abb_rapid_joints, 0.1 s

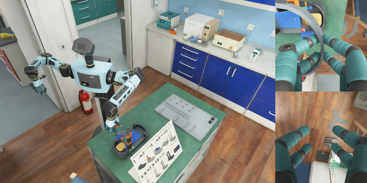R joints 87 117 -66 138 -73 103 128, 253 -401 293, 0 0 -100, 26 97 0, 37, tips 19 -27 132, 19 27 131, -19 27 131, -19 -27 131. L joints -30 132 28 95 -55 79 -7, 477 341 309, -1 1 -100, 87 -49 -2, 0, tips 18 8 131, 19 -8 131, -19 -8 131, -19 8 131. Torso joints 811. Base. Camera 1137 685 1314, -72 -19 -67, -25 97 -1
T_ROB_R: MoveAbsJ [86.7,117.1,-65.5,138.0,-72.7,102.9,128.2], vmax, fine, tool0;
T_ROB_R: g_MoveTo 37.0;
T_ROB_R: Set_thumb [18.6,-26.6,131.5];
T_ROB_R: Set_index [18.6,26.6,130.9];
T_ROB_R: Set_middle [-18.6,26.7,131.2];
T_ROB_R: Set_ring [-18.6,-26.8,131.3];
T_ROB_L: MoveAbsJ [-30.3,132.3,27.5,94.5,-55.2,79.5,-7.2], vmax, fine, tool0;
T_ROB_L: g_MoveTo 0.3;
T_ROB_L: Set_thumb [18.3,8.1,130.7];
T_ROB_L: Set_index [18.6,-8.4,130.8];
T_ROB_L: Set_middle [-18.6,-8.5,130.6];
T_ROB_L: Set_ring [-18.6,8.0,130.5];
Set_torso [811.2];
Set_base [0.0,0.0,0.0];

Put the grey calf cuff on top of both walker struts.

T_ROB_R: g_MoveTo 37.2;
T_ROB_R: Set_index [18.6,26.7,130.8];
T_ROB_R: Set_middle [-18.6,26.8,131.2];
T_ROB_R: Set_ring [-18.6,-26.8,131.2];
T_ROB_L: MoveAbsJ [-31.3,131.9,26.9,95.5,-56.0,77.6,-6.8], vmax, fine, tool0;
T_ROB_L: g_MoveTo 0.4;
T_ROB_L: Set_thumb [18.1,-13.3,118.9];
T_ROB_L: Set_index [19.6,27.3,103.0];
T_ROB_L: Set_middle [-17.6,25.5,105.7];
T_ROB_L: Set_ring [-17.6,-25.0,107.5];
